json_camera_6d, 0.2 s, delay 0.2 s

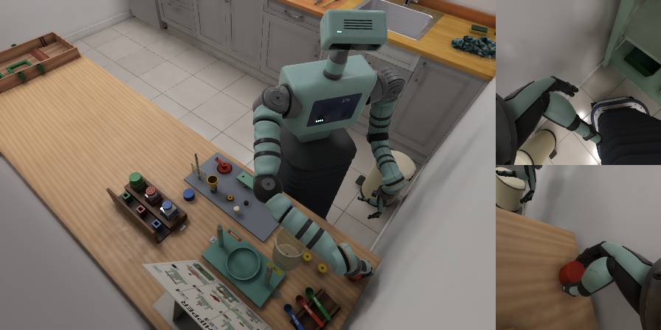R 352 358 998, -2 62 78, 100 -5 7, 37, tips 13 13 105, 18 63 105, 4 63 105. L 513 188 1326, -56 21 80, -52 -84 -14, 81, tips 13 10 103, 18 -89 104, 3 -90 105. Base. Camera 1896, 2 -63 -78
{"right": {"position": [0.352, 0.358, 0.998], "rotation": [-0.081, -0.780, 0.621, 0.996, -0.048, 0.069], "gripper": 0.037, "thumb": [0.013, 0.013, 0.105], "index": [0.018, 0.063, 0.105], "middle": [0.004, 0.063, 0.105]}, "left": {"position": [0.513, 0.188, 1.326], "rotation": [-0.644, 0.493, -0.585, -0.517, -0.844, -0.143], "gripper": 0.081, "thumb": [0.013, 0.010, 0.103], "index": [0.018, -0.089, 0.104], "middle": [0.003, -0.090, 0.105]}, "base": [0.000, 0.000, 0.000]}

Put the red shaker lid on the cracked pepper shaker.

{"right": {"position": [0.347, 0.327, 0.962], "rotation": [-0.194, -0.765, 0.614, 0.981, -0.136, 0.140], "gripper": 0.022, "thumb": [0.014, 0.033, 0.101], "index": [0.017, 0.049, 0.102], "middle": [0.004, 0.054, 0.103]}, "left": {"position": [0.513, 0.188, 1.326], "rotation": [-0.644, 0.493, -0.585, -0.516, -0.844, -0.143], "gripper": 0.081, "thumb": [0.013, 0.010, 0.103], "index": [0.018, -0.089, 0.104], "middle": [0.003, -0.089, 0.105]}, "base": [0.000, 0.000, 0.000]}
